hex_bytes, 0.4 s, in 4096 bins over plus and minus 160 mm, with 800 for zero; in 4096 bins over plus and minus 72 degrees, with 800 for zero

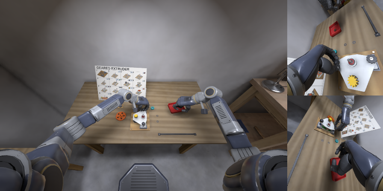R 251 607 370, 0 100 0, -94 0 34, 10, tips 17 29 107, 18 65 108, 6 43 74, -10 40 66, -21 39 60. L -2 662 414, -1 100 0, -92 -1 -39, 17, tips 15 -31 125, 24 -63 125, 6 -63 126, -10 -42 56, -22 -42 51. Base. Head 0 50. Camera 733, 0 77 64, 100 0 0

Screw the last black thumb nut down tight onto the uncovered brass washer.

800800800800800800E5E8008008008008008008008008008008008008008008008068078088067FCC6AF9C800800800800800800800800800800800800800800800800800800800800
